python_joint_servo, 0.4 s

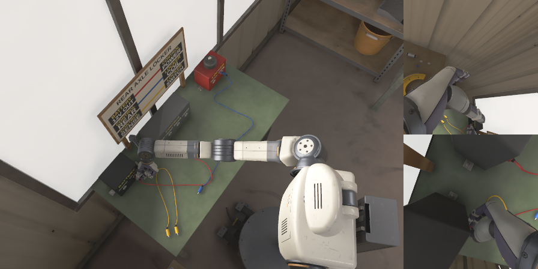R joints 58 5 -21 36 34 -83 135, 744 -142 806, 46 65 -60, -41 -45 -79, 7, tips 12 35 125, 25 57 127, 5 56 126, -10 42 56, -22 42 51. L joints 114 67 -55 124 76 -100 152, 469 280 1371, 79 -54 -28, -42 -82 39, 96, tips 15 12 123, 21 -106 124, 4 -106 125, -13 -107 122, -28 -104 102. Torso joints 677. Base. Camera 338 229 2265, 10 -39 -92, -99 -16 -4
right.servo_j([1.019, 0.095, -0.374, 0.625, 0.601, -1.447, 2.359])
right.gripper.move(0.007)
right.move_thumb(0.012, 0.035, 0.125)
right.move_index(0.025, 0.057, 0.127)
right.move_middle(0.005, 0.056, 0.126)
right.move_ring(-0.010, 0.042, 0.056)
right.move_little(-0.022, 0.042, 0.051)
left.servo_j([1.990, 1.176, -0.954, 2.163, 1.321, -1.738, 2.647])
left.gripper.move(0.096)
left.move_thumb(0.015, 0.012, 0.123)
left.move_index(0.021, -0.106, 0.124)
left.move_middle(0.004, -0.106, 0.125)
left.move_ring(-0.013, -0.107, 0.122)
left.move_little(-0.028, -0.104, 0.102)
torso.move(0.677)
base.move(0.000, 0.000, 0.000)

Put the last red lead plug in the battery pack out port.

right.servo_j([1.040, 0.090, -0.371, 0.583, 0.598, -1.416, 2.345])
right.gripper.move(0.000)
right.move_thumb(0.017, 0.057, 0.117)
right.move_index(0.022, 0.043, 0.122)
right.move_middle(0.005, 0.047, 0.121)
right.move_ring(-0.011, 0.043, 0.056)
right.move_little(-0.022, 0.042, 0.050)
left.servo_j([1.988, 1.172, -0.958, 2.160, 1.316, -1.736, 2.647])
